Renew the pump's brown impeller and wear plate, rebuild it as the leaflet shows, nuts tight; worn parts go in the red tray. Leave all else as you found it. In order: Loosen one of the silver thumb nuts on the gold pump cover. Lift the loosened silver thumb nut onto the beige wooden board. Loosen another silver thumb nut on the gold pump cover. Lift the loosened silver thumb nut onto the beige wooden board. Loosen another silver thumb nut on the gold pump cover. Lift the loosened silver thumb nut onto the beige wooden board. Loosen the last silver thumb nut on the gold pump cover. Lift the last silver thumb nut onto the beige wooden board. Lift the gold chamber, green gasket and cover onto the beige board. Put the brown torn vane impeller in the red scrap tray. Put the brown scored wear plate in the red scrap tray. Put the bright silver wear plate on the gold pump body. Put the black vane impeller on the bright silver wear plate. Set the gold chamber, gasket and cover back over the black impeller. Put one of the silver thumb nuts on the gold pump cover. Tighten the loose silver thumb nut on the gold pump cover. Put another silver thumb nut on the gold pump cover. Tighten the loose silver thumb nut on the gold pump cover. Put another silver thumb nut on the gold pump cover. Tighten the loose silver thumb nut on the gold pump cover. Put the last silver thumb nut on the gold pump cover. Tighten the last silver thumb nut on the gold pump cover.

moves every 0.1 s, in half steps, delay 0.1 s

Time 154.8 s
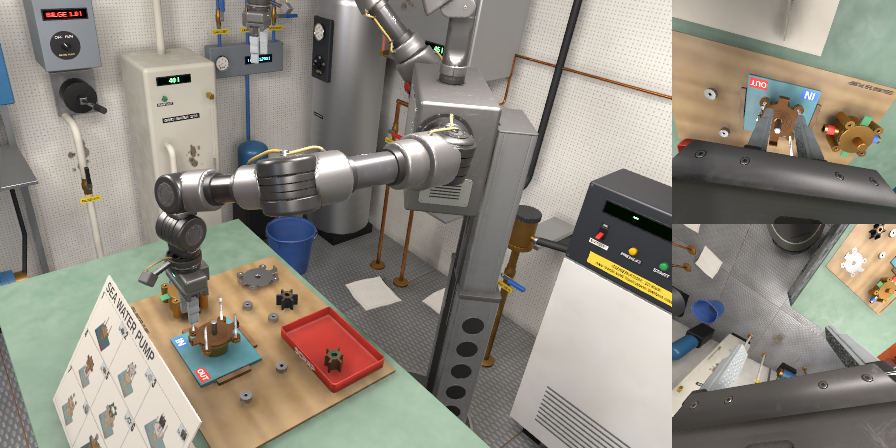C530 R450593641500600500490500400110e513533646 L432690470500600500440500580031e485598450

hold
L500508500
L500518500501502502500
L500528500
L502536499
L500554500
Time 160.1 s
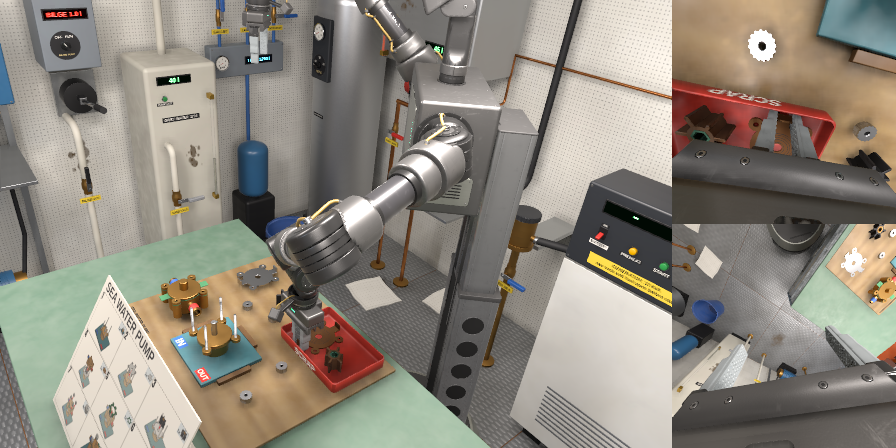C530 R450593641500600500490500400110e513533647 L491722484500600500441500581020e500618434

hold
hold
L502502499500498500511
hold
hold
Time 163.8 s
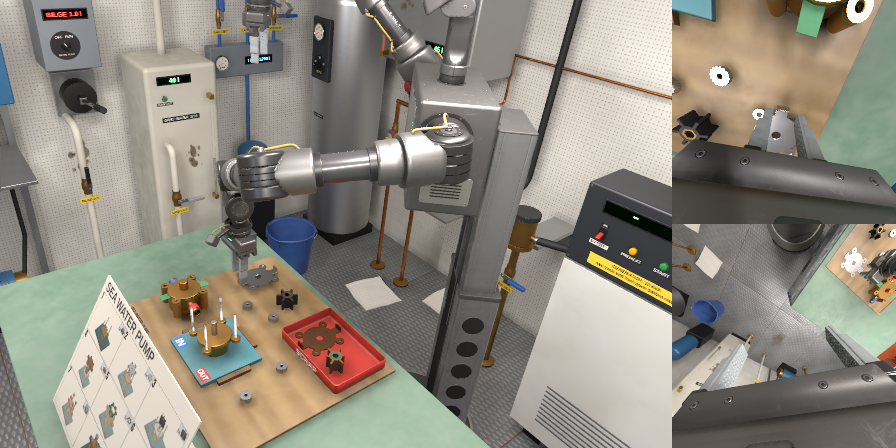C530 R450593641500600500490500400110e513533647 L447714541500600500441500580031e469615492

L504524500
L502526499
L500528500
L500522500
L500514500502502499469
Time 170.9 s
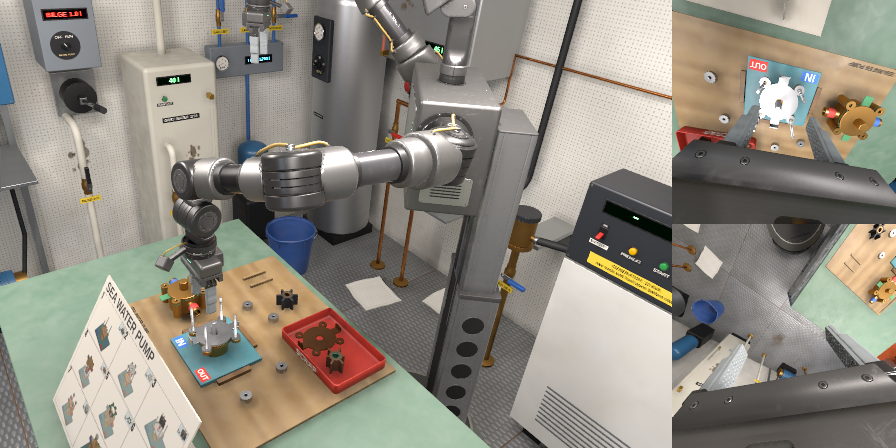C530 R450593641500600500490500400110e513533647 L442686481500600500441500581066e487594447

L580528589
L580538589
L580546589502498499500
L581552591e469534545
L581556591e465538557
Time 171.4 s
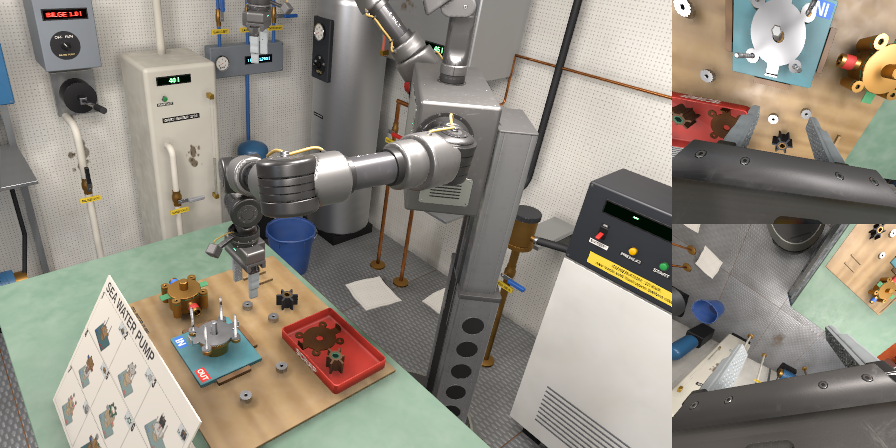C530 R450593641500600500490500400110e513533647 L461694503500600500441500580066e482601454

L576556584
L571554576
L553546559
L537540540
L521530522
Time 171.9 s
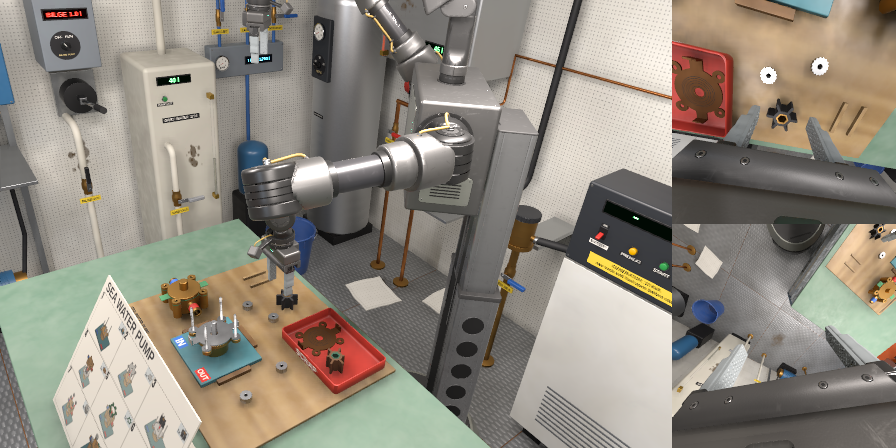C530 R450593641500600500490500400110e513533647 L478707522500600500441500580066e475612468

L510518508
L501510502
L500506500
L500504500
hold
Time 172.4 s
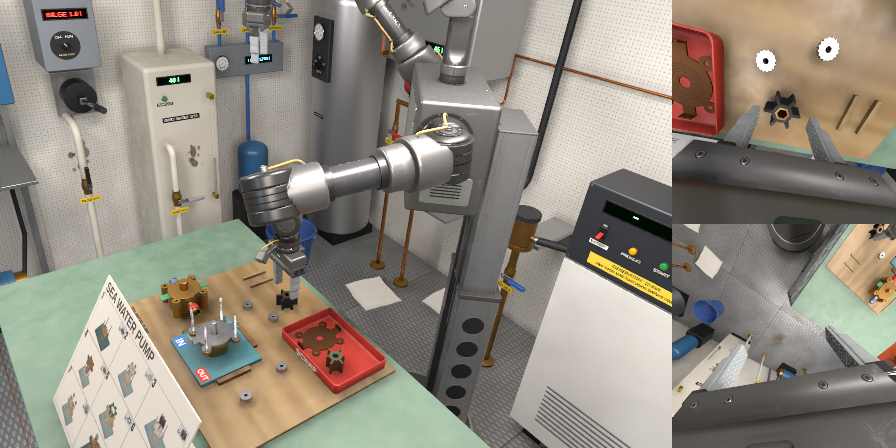C530 R450593641500600500490500400110e513533647 L480711524501600500441500580066e475615470

hold
hold
L502506499
L503514498499500503500
L503526498
L502532499
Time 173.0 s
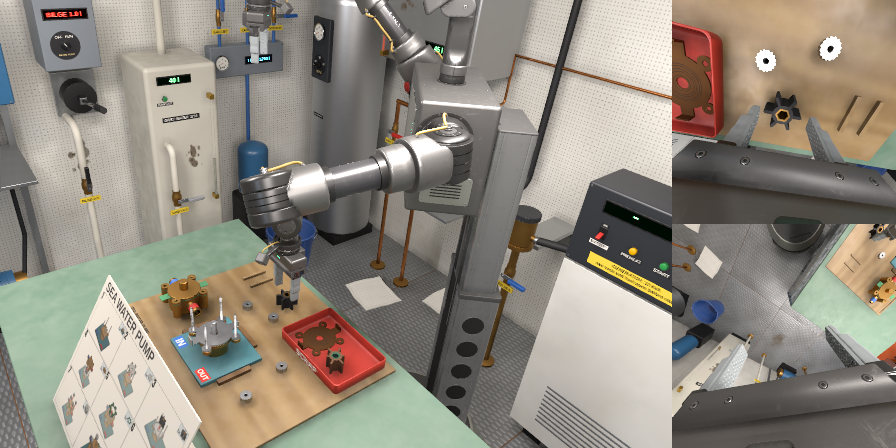C530 R450593641500600500490500400110e513533647 L480713523500600500441500580066e475617470

L502530499
L500522500500500500497
L501512502500500500496
L500504500
L500500500500500500497
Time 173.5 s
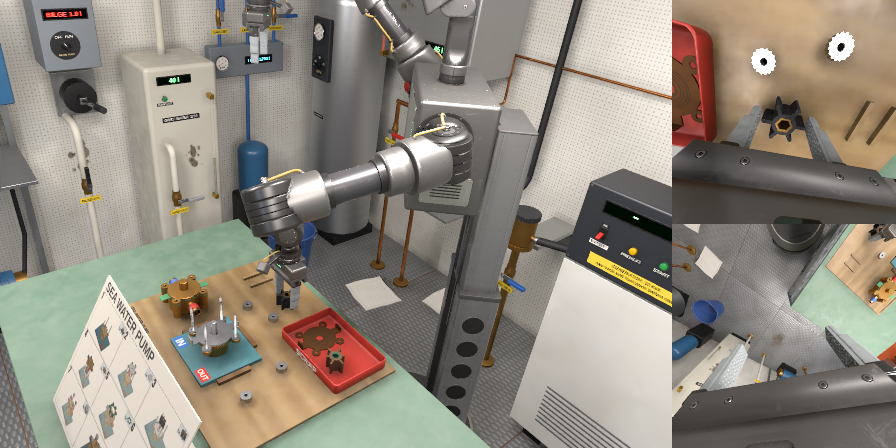C530 R450593641500600500490500400110e513533647 L480719523500600500441500581062e476621470

hold
L500500500500500500497
hold
hold
L500500500500500500497
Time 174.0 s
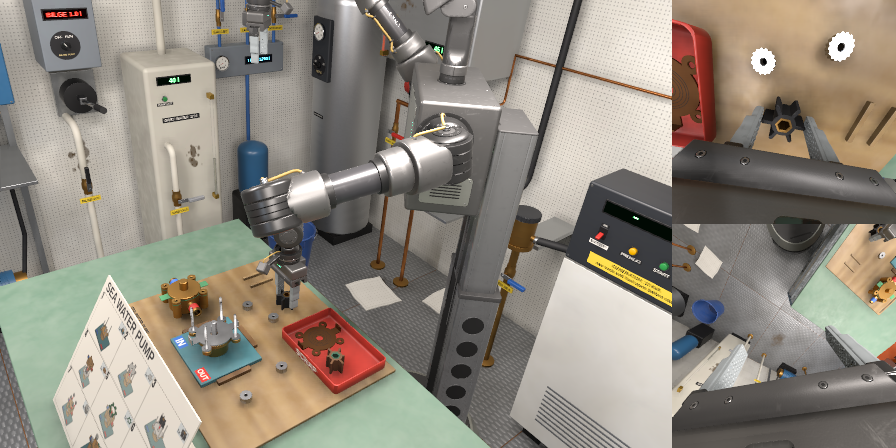C530 R450593641500600500490500400110e513533647 L480719523500600500441500581056e476621470

hold
L500496500
L500484500
L500466500e495470496
L500450500500500500497e494460499
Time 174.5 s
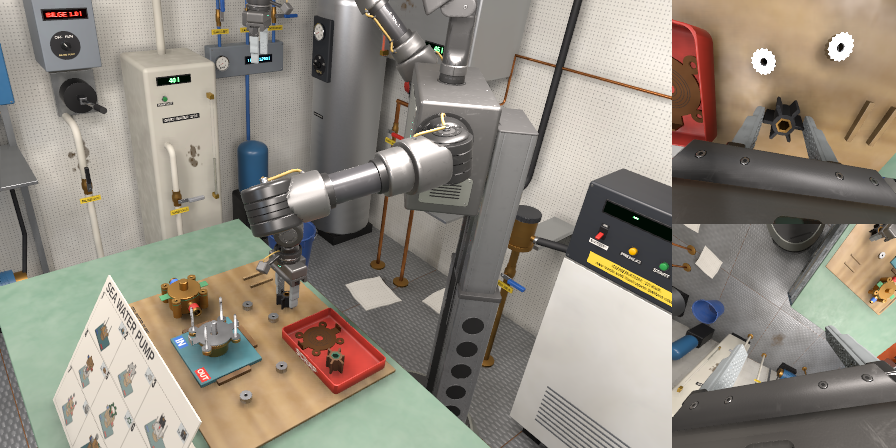C530 R450593641500600500490500400110e513533647 L480717523500600500441500580053e475618470

L500440500500500500496e495454496
L495436492e500450488
L483434480
L467436459
L451440441
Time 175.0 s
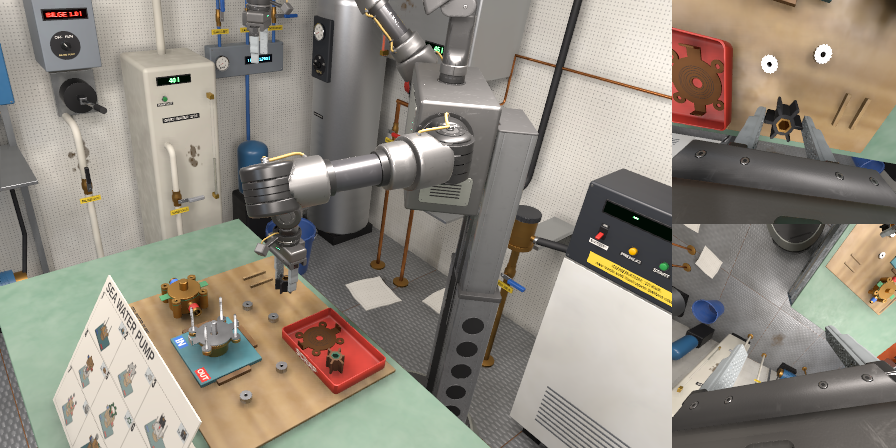C530 R450593641500600500490500400110e513533647 L478702521499600500441500580050e476606465

L436442424
L430446414
L426452409
L426460409e533456458
L425468410e525454472
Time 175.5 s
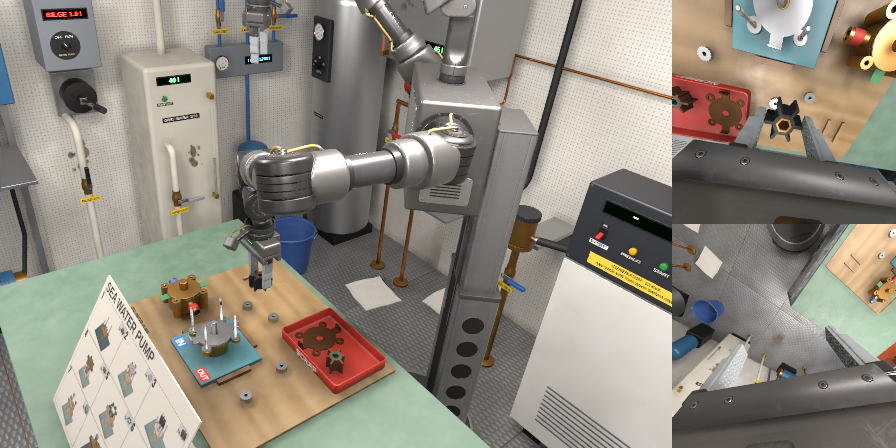C530 R450593641500600500490500400110e513533647 L462689501500600500441500581050e485595449

L426476412e519468481
L433486419
L442496430
L458508448
L473516468
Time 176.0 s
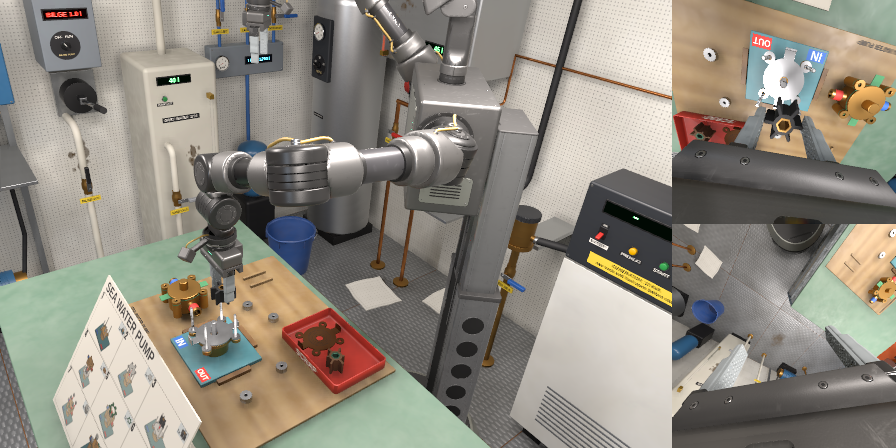C530 R450593641500600500490500400110e513533647 L445685481500600500441500581050e488592446

L489524486
L496528498
L501532502
L501530502
L500522500
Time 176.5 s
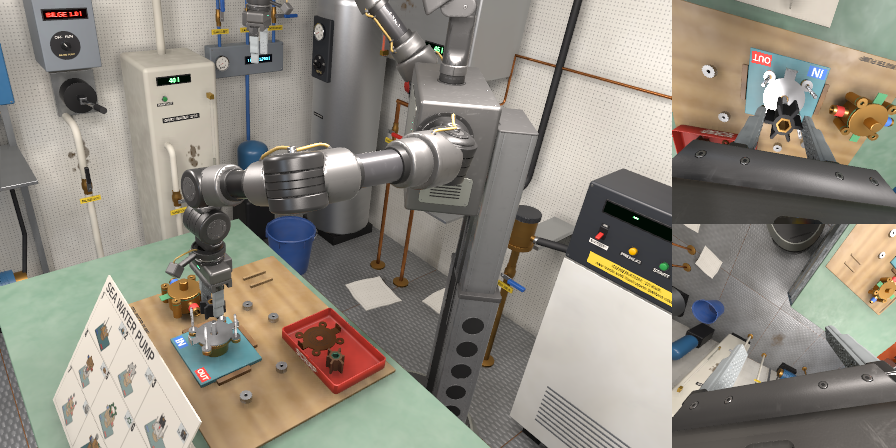C530 R450593641500600500490500400110e513533647 L442692478500600500441500581050e487596446

L500514500
L500506500
L501504502
hold
hold
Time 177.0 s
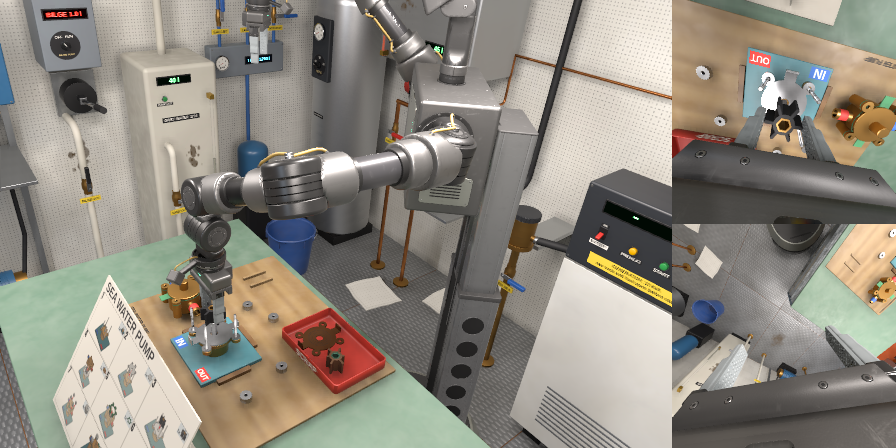C530 R450593641500600500490500400110e513533647 L442695478500600500441500581050e487597447

hold
L502504499
L502508499
L500508500
L500506500
L500504500
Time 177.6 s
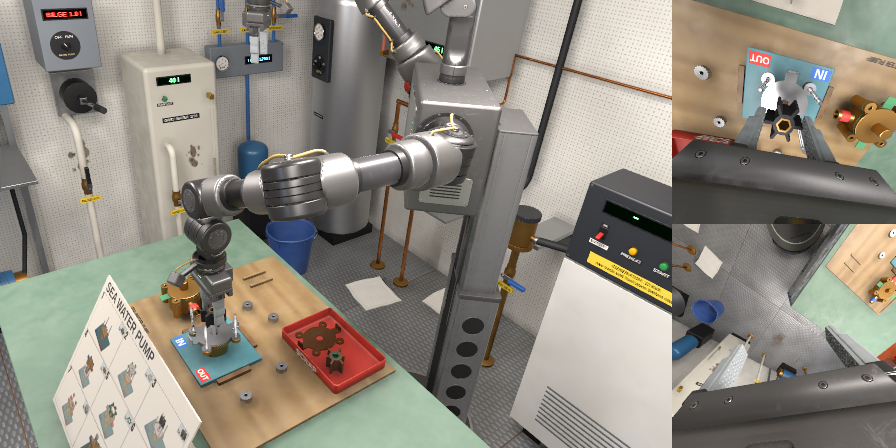C530 R450593641500600500490500400110e513533647 L442696478500600500441500580050e487598447

hold
L501502502
L501504502
L501508502
L500512500
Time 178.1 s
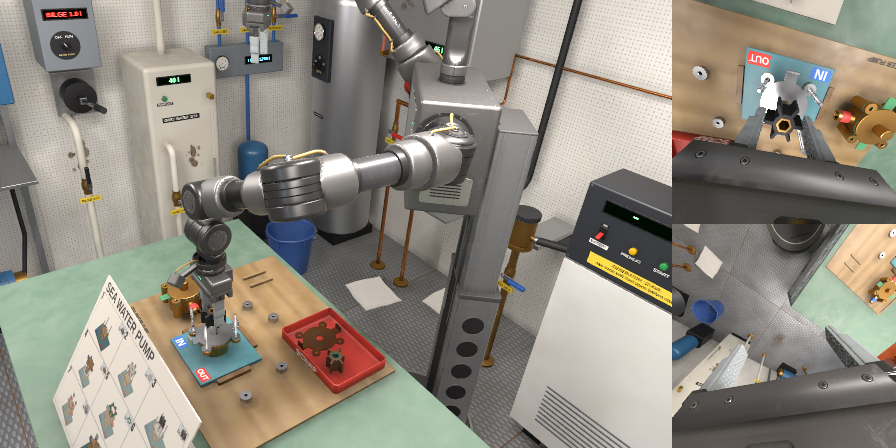C530 R450593641500600500490500400110e513533647 L442697478500600500441500580050e487599447

L500522500
L500530500
L500540500
L500536500
L500530500
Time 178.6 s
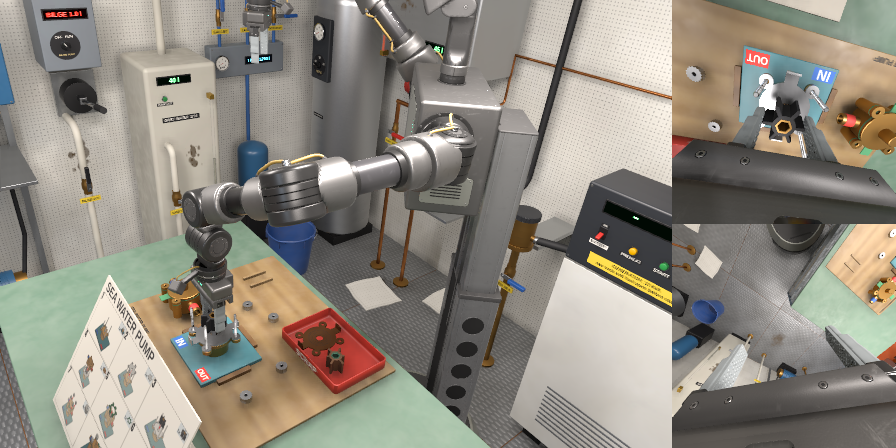C530 R450593641500600500490500400110e513533647 L442703478500600500441500580054e486603448

L500522500500500500509
L500518500500500500509
L500518500500500500509
L501516502500500500509
L503514501500500500509
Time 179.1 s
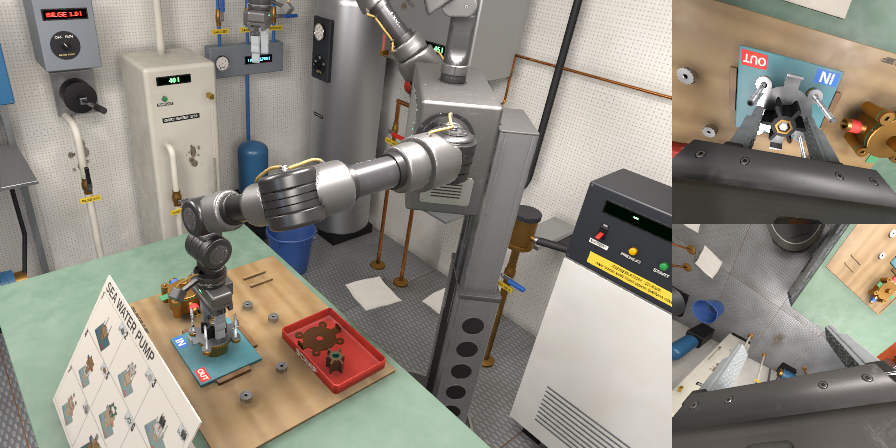C530 R450592641500600500490500400110e513533647 L442706478500600500441500580057e485605449

L500510500
hold
hold
hold
L500500500499500498497
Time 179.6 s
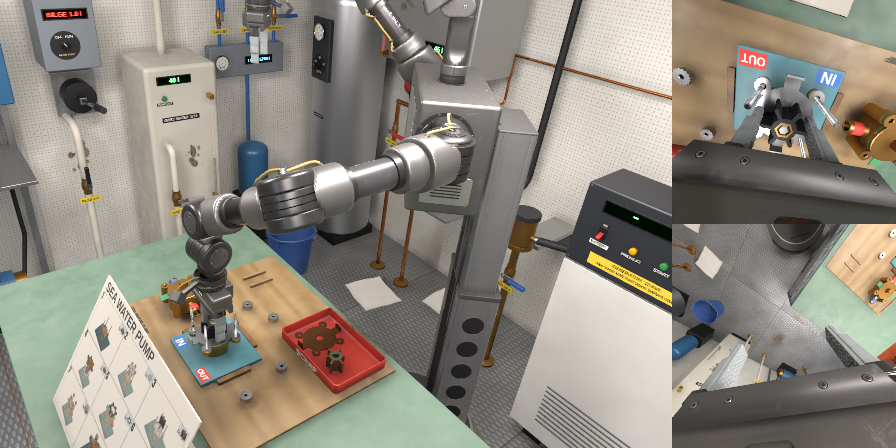C530 R450593641500600500490500400110e513533647 L442707478500600500441500580056e485605449

L500500500499500498496
L500500500500500500500
hold
hold
L500500500500500500517
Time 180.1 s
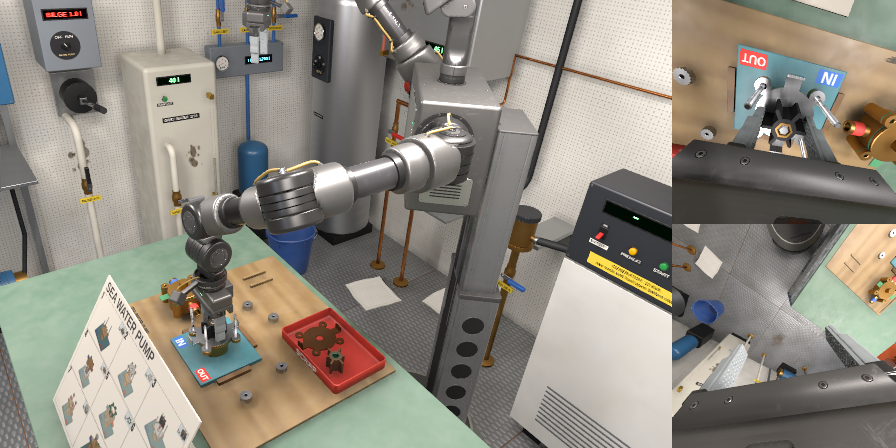C530 R450593641500600500490500400110e513533647 L442707478500600500441500580054e485605449

hold
hold
hold
hold
hold
L501494502
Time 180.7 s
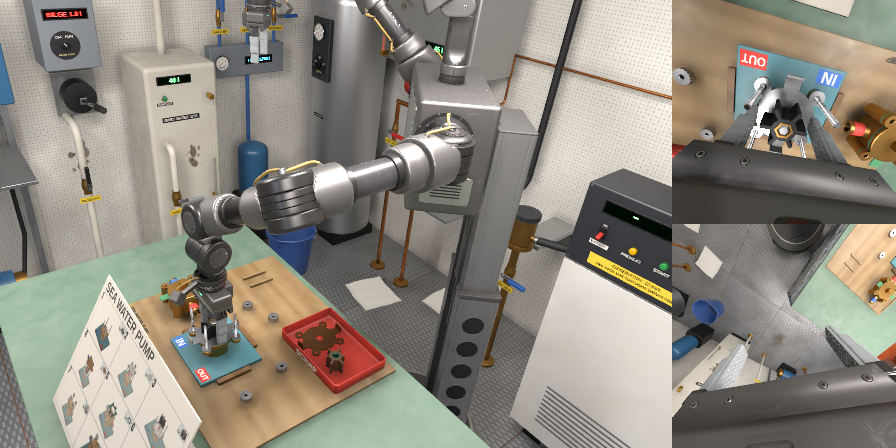C530 R450593641500600500490500400110e513533647 L442707478500600500441500580070e485605449

L501480502
L500464500
L500452500
L498448504500500500526
L492450514
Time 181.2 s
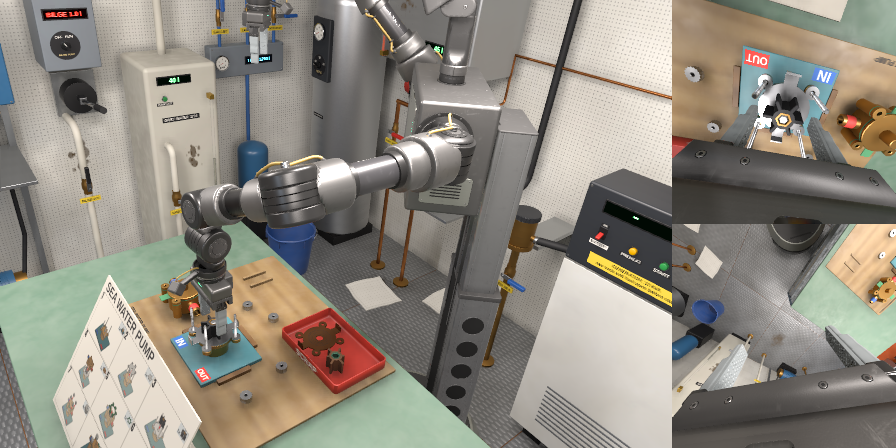C530 R450593641500600500490500400110e513533647 L442699478500600500441500580070e486600447

L480456529
L466464552
L451472573
L442480588
L436490597
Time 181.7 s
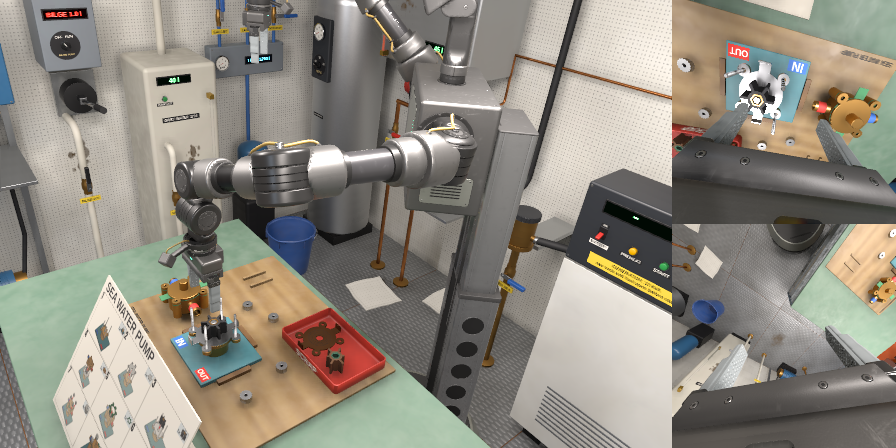C530 R450593641500600500490500400110e513533647 L433690492500600500441500580096e479597460

L435502600
L438514593
L444528584
L454536569
L469540548
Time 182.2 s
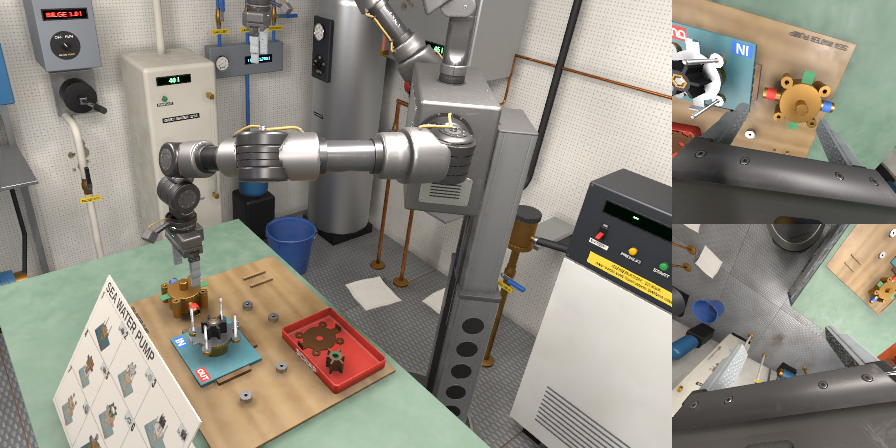C530 R450593641500600500490500400110e513533647 L418694514501600500441500580096e469603488

L483534525
L494524509
L498512501
L501508497
hold
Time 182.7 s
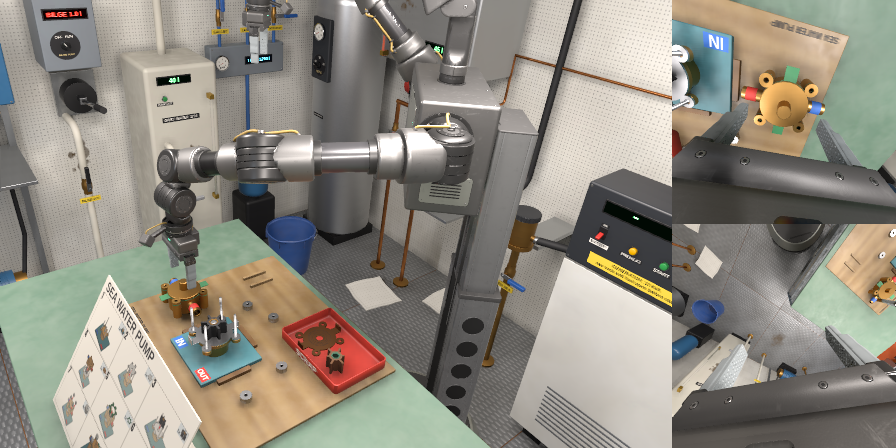C530 R450593641500600500490500400110e513533647 L416700517500600500441500580096e468607494

hold
hold
L497506499
L496514498
L499524498
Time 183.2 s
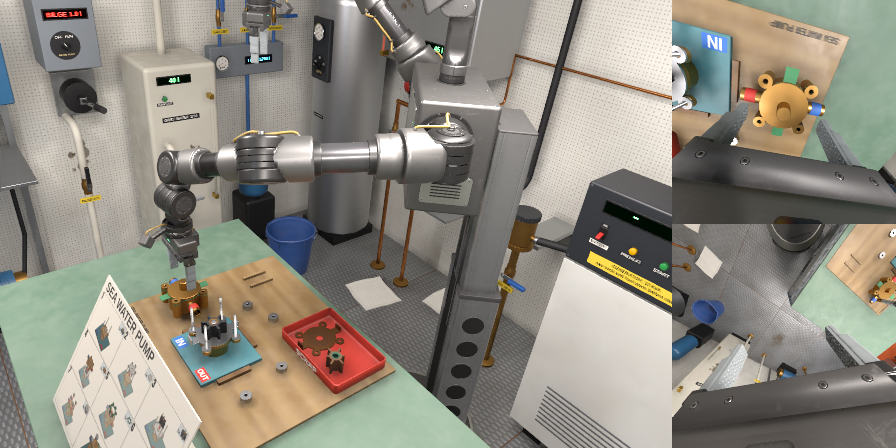C530 R450593641500600500490500400110e513533647 L415701517500600500441500580096e468608495

L500532500
L500540500
L500542500
L500536500500498500500
L500524500
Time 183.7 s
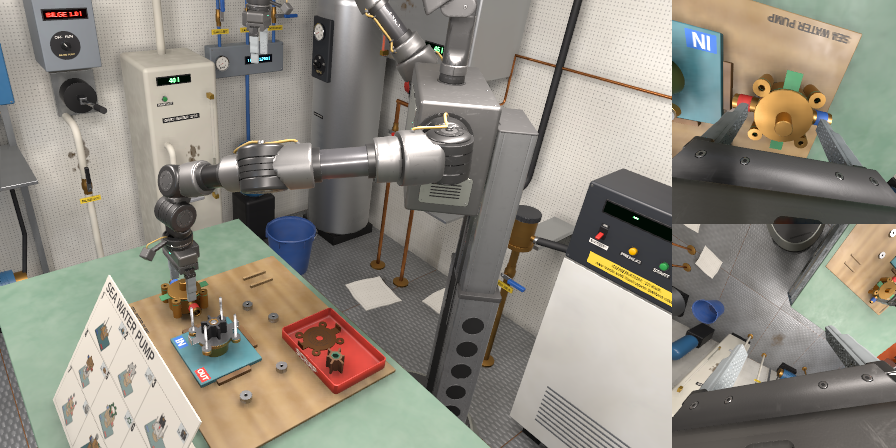C530 R450593641500600500490500400110e513533647 L415710517500600500440500580096e469615498

hold
L500504500
L500500500
L500500500500500500474
hold
hold
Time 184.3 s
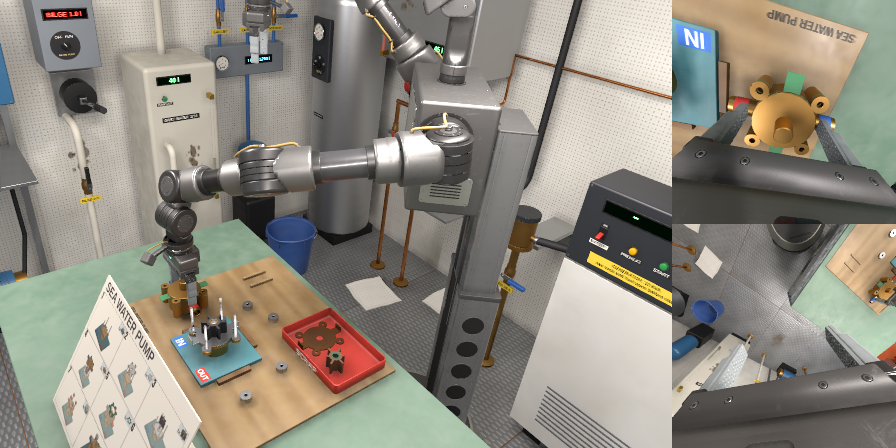C530 R450593641500600500490500400110e513533647 L415712517500600500440500580084e469617499

hold
hold
hold
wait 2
L500492500
L500478500
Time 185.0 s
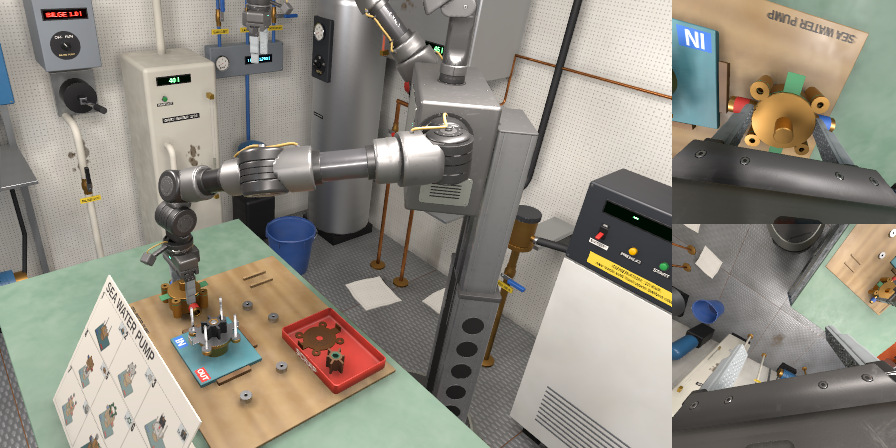C530 R450593641500600500490500400110e513533647 L415712517500600500440500580082e469616499

L500458500
L501434502
L504416500e501436471
L510400494e500426462
Re503498501 L519400481e505434447
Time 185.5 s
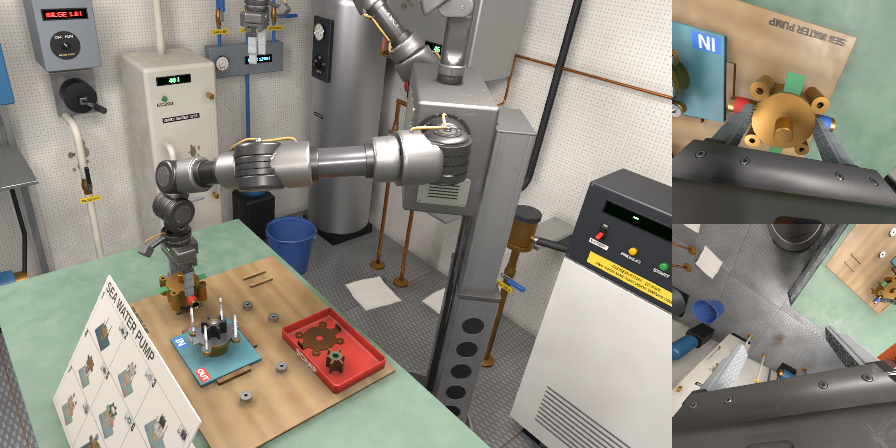C530 R449593641500600500490500400110e513533646 L415702516500600500440500580082e468606494

L526406467e511432432
L535420450e518440420
L543426440e524446414
L548434437e531458410
L549442436e534460415
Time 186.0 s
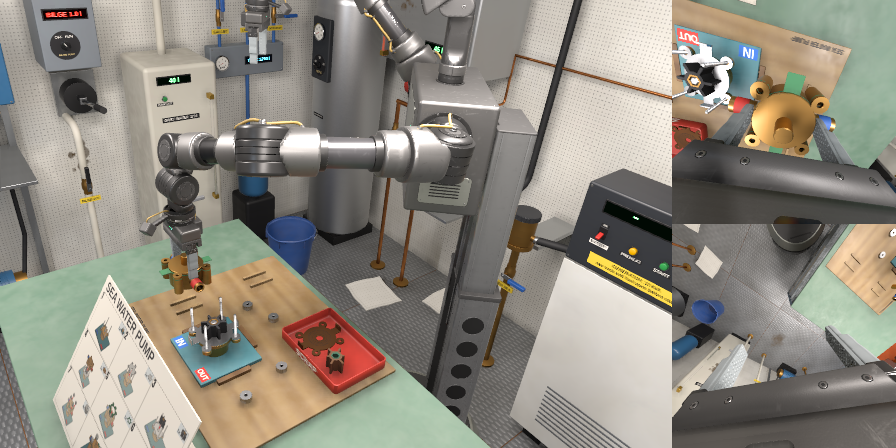C530 R449593640500600500490500400110e513533647 L423684506500600499440501580082e473593474

L551458438e535472421
L549470439e538480424
L547478440e538486429
L548486437e540482435
L547490440500502500500e539480442
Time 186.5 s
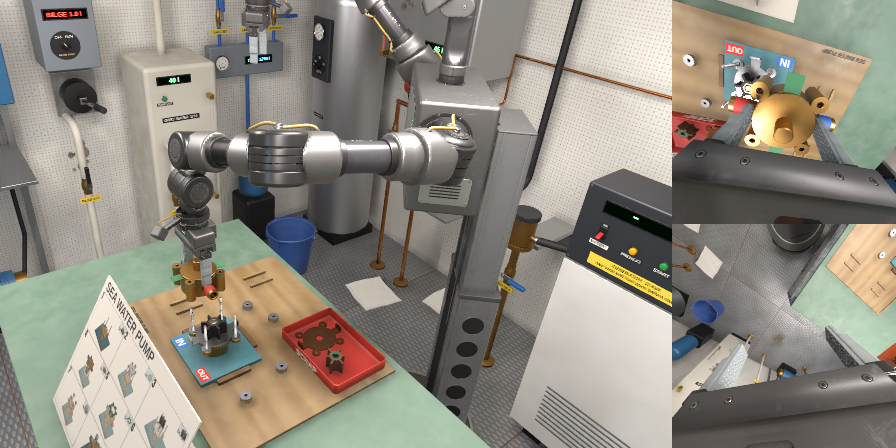C530 R449593640500600500490500400110e513533647 L434678489500600500440500580082e482589455

L543494447e534488453
L534494460e527494464
L523496473e517498478
L514496489e510500486
L506496499e504498495
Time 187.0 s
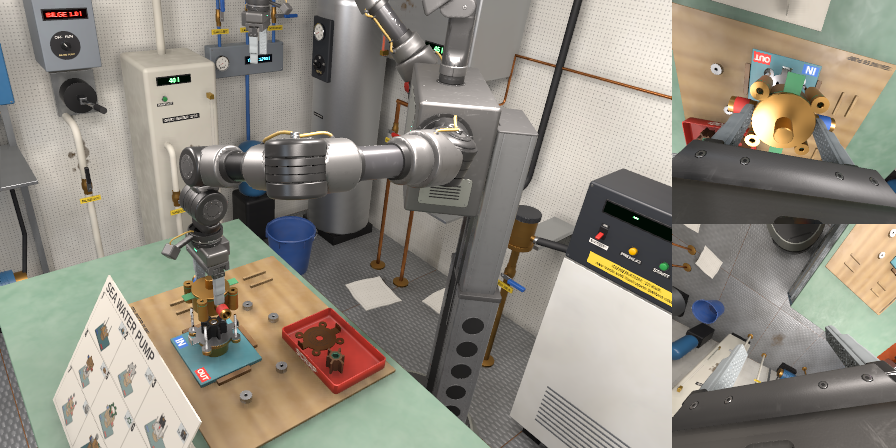C530 R449593640500600500490500400110e513533647 L442680478500600500441500580082e489589446

L504494502
L504492502
hold
hold
L504486502
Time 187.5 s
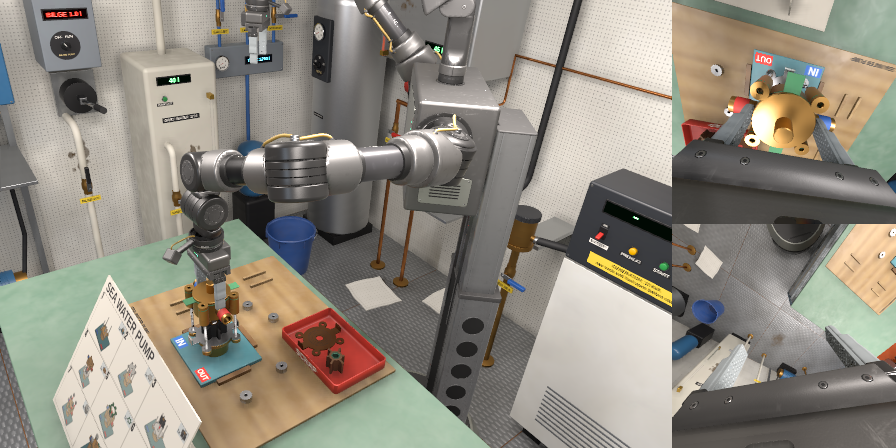C530 R449593640500600500490500400110e513533647 L442682478500600500441500580082e489589446

hold
hold
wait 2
L506484506
L506482506
hold
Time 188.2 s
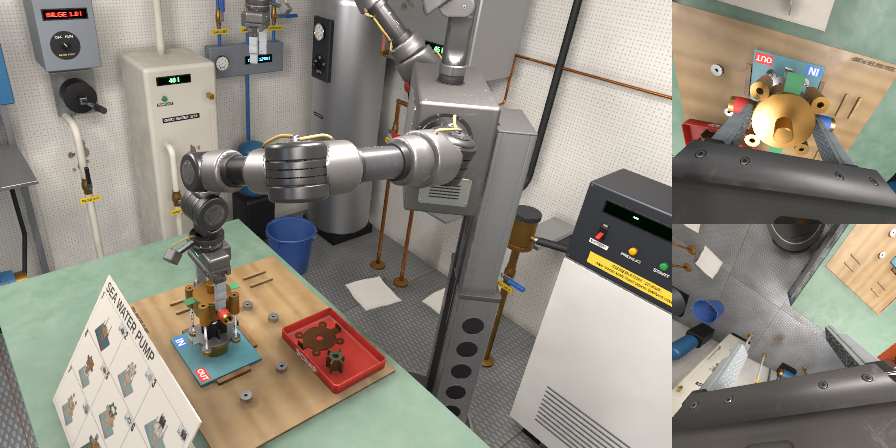C530 R449593640500600500490500400110e513533647 L442682478500600500441500580082e489589446

hold
hold
L503492501500498500500
L503498501
L504502500
L503506501
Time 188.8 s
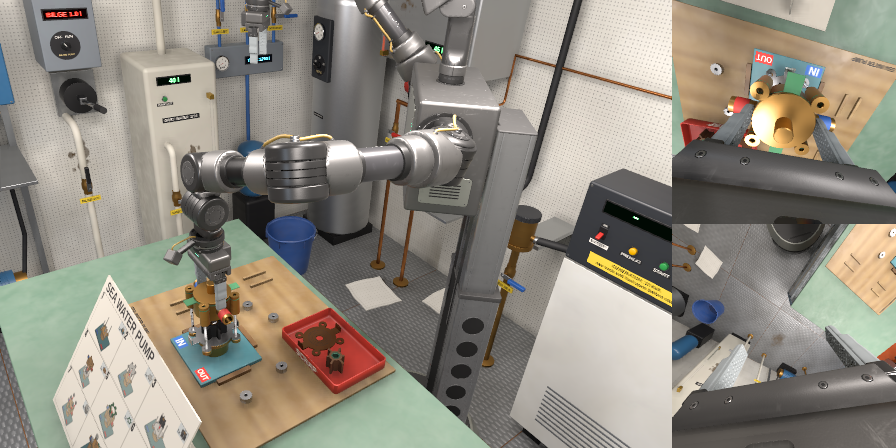C530 R449593640500600500490500400110e513533647 L442683478500600500440500580082e488590446

L503516501
L504528502
L504538502
L502544503e493522504
L504536502e495516503
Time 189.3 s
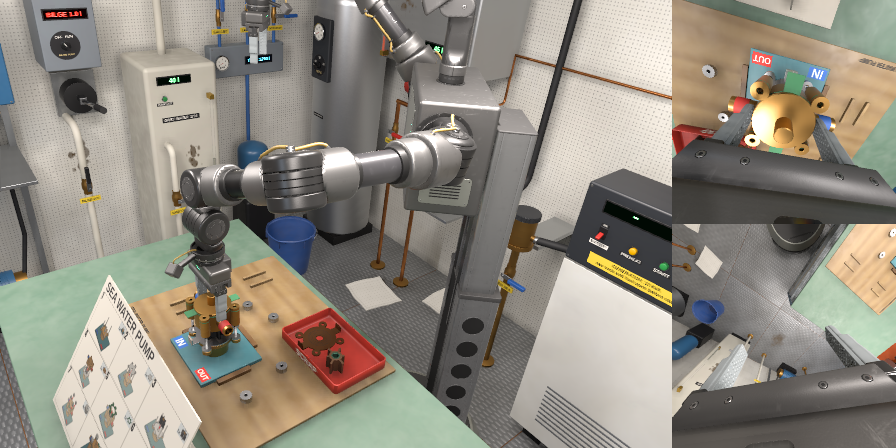C530 R449593640500600500490500400110e513533647 L442693478500600500440500580082e487597447

L504522502e497512502
L505506504e498506501
L505498504e501502497
L504492502e500496500
L504492502
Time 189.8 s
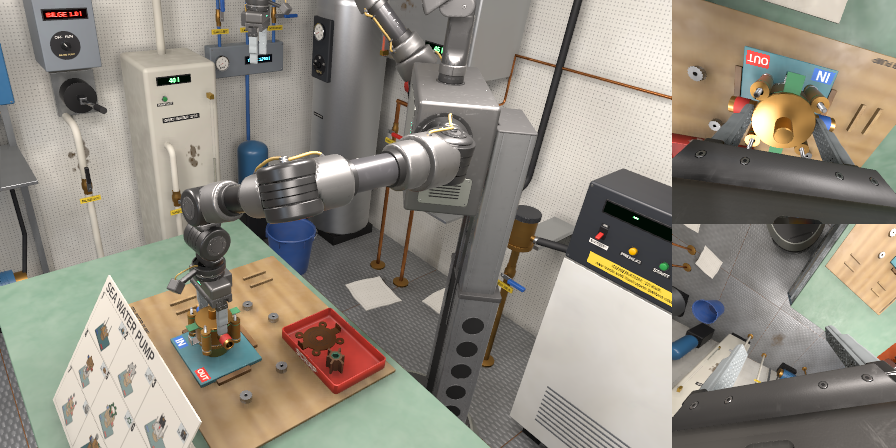C530 R449593640500600500490500400110e513533646 L442700478500600500440500580082e486599448

hold
hold
L503486501
hold
hold
hold
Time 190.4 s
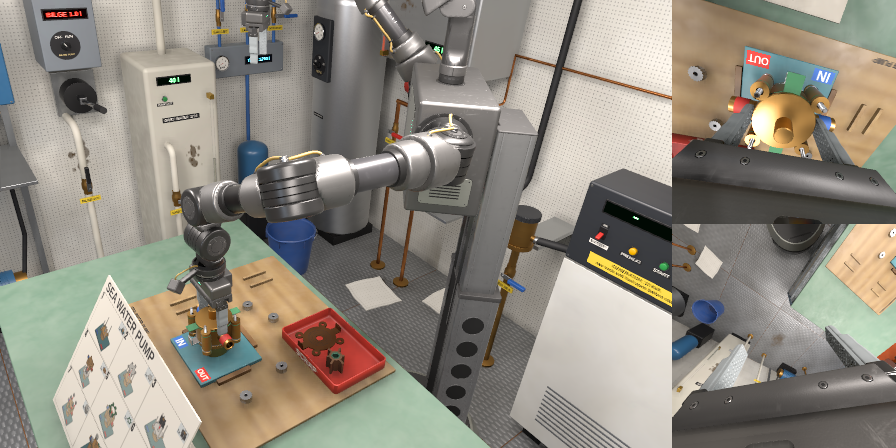C530 R449593640500600500490500400110e513533646 L442700477500600500440500580082e486599448

L502498503500500500514
hold
hold
hold
L501502497
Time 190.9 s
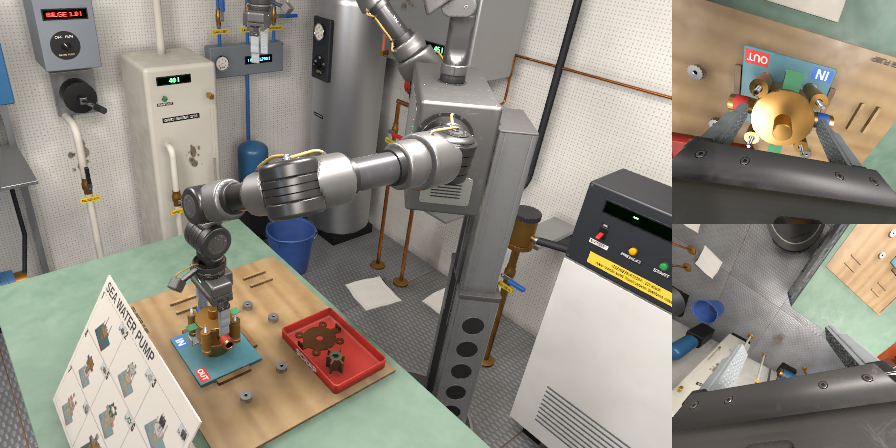C530 R450593641500600500490500400110e513533647 L442699478500600500440500580096e486599448

L501490497500494500500
L502474499500486500500
L503456501500476500500
L504448502500470500460
L507450496500468500460
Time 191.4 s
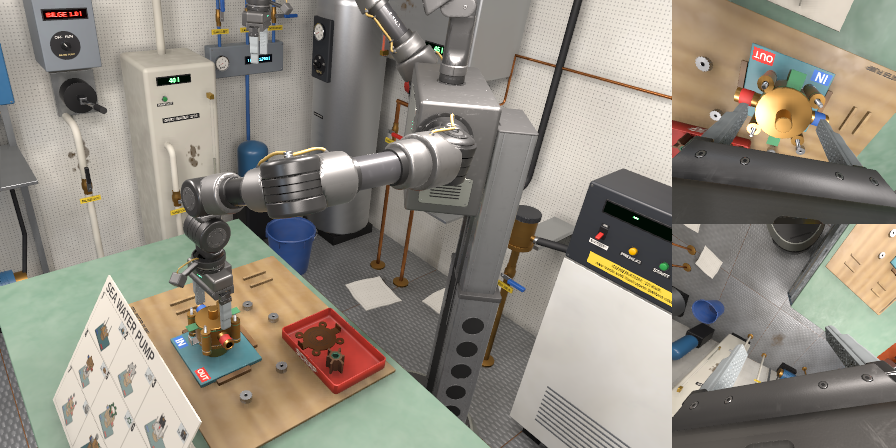C530 R450593641500600500490500400110e513533647 L443692478500600500429500570096e487596446

L511458484500468500460
L523468465500468500460
L534478445500468500467
L546492431500468500500
L554504421500468500500
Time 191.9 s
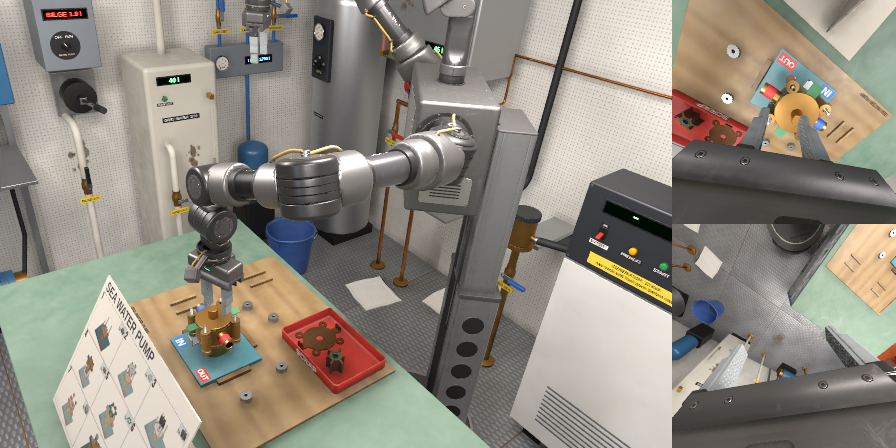C530 R450593641500600500490500400110e513533647 L449685468499600500412500548036e496593437

L557518414502468499500e568512439
L557532414502468499500e566516447
L553550422500468500500
L546564431500468500500
L534572448499468498500
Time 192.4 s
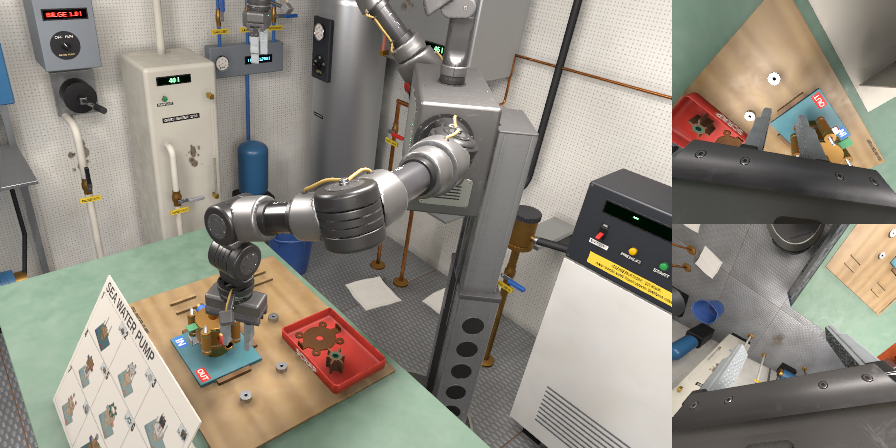C530 R450593641500600500490500400110e513533646 L462695448500600501402499522036e512599424

L523576465499468498500
L511568484498472501500
L504558495498476501500
L501540502500486500500
L499522503500494500500
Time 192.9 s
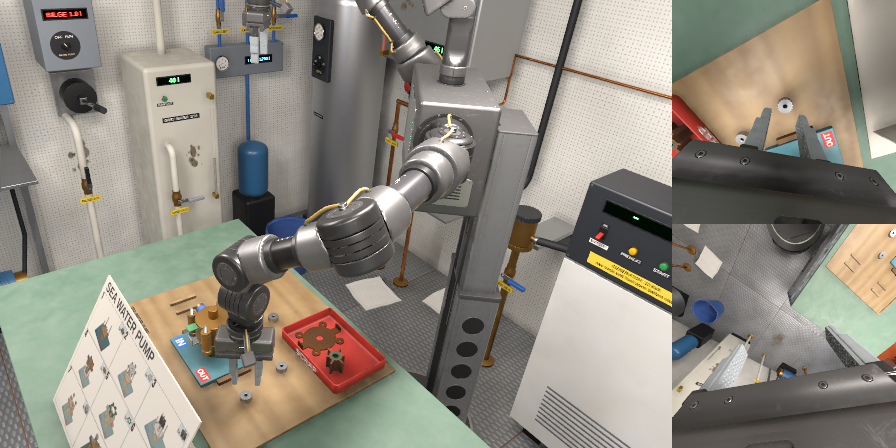C530 R450593641500600500490500400110e513533646 L465711443500600500400500499036e512607424

L500508500
L500504500
L500502500
hold
hold
hold
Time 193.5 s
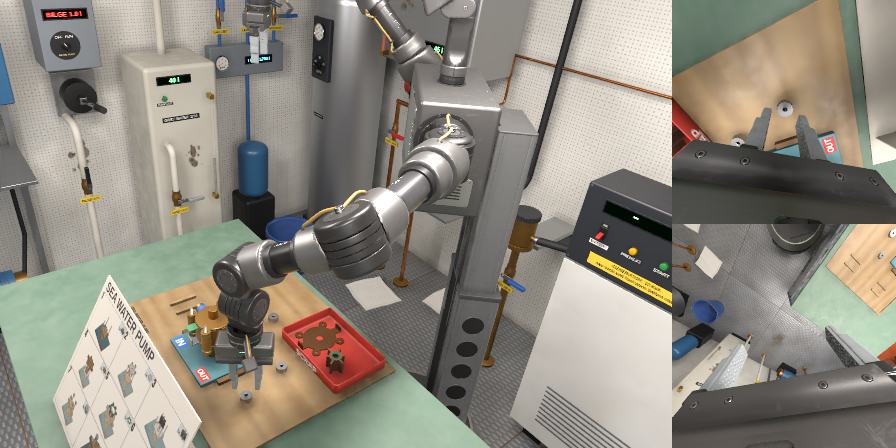C530 R450593641500600500490500400110e513533646 L465712443500600500400500499036e511607424

hold
hold
L499502498
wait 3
L499506498
L498514497501500502500
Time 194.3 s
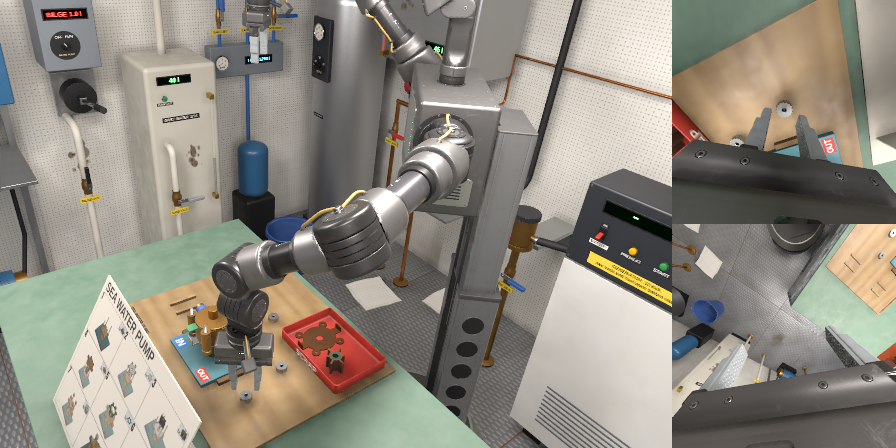C530 R450593641500600500490500400110e513533646 L465713443500600500400500499036e511608424

L499522498
L497526499
L500530500
L500532500
L500526500
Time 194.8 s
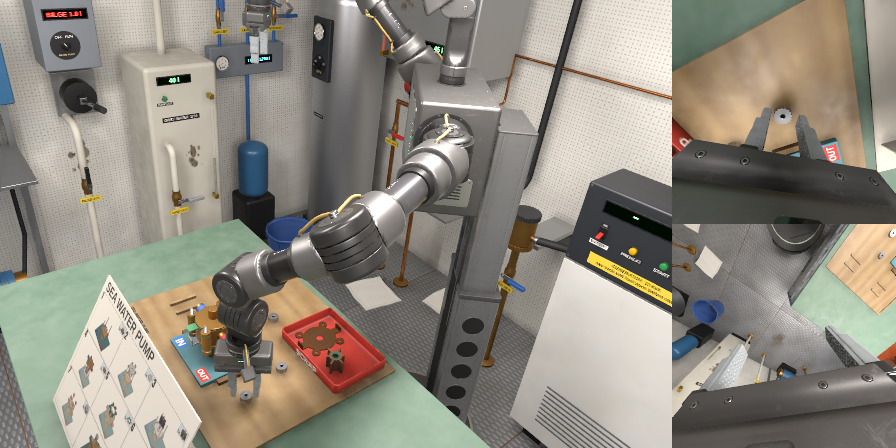C530 R450593641500600500490500400110e513533646 L465719443500600501400500499036e509611425

L499518503500500500464e491502508
hold
L500502500
hold
L502498499500496500500
